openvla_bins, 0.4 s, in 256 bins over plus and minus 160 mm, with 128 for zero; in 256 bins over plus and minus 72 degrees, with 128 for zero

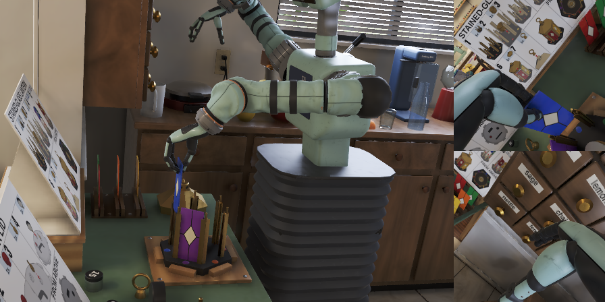R -63 -360 1796, -11 95 30, -96 -3 -26, 81, tips 13 -10 103, 18 89 104, 3 90 105. L -105 37 1236, -11 93 34, 99 8 11, 0, tips 13 -34 104, 17 -46 105, 4 -44 104. Base. Camera 649, 11 -95 -30

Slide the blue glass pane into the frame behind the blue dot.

128 128 128 128 128 128 255 128 128 128 128 128 128 128 128 128 126 144 133 128 128 128 0 128 128 128 128 128 128 128 128 128 128 128 128
